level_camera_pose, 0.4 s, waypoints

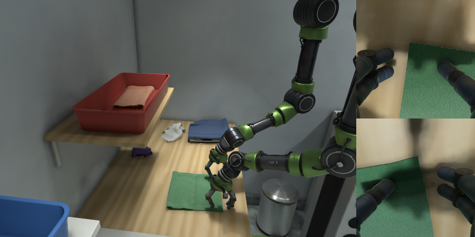R 201 782 976, 5 100 0, 98 -5 -17, 50, tips 0 -34 145, 12 33 147, -12 33 147. L 183 782 780, 5 100 -1, -100 5 4, 50, tips 0 34 146, 12 -33 146, -12 -33 146. Base. Camera 806, 0 43 90, 100 0 0
R550695494505600500598495483050t500500500i500500500m500500500 L546696445505600499400505504050t500500500i500500500m500500500 B500500500

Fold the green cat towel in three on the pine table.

R550697494505600500598495483050 L546697445505600499400505504050
